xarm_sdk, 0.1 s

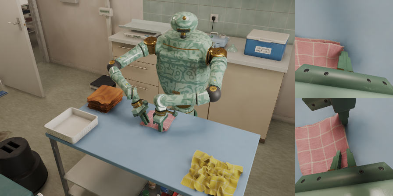R 485 -49 18, 1 51 -86, 100 0 1, 17. L 508 59 14, 0 -1 -100, 100 1 0, 0. Base. Camera 1613 611 1001, -74 -43 -52, -49 87 -2
right.set_servo_cartesian([485.0, -48.9, 18.4, 179.5, -30.4, 90.1])
right.set_gripper_position(134)
left.set_servo_cartesian([507.7, 58.8, 14.0, 179.9, 0.5, 90.5])
left.set_gripper_position(0)
base.move(0.0, 0.0, 0.0)

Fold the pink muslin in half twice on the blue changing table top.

right.set_servo_cartesian([484.7, -53.8, 16.9, 179.7, -30.2, 90.0])
left.set_servo_cartesian([507.1, 58.9, 9.5, 180.0, 0.3, 90.5])
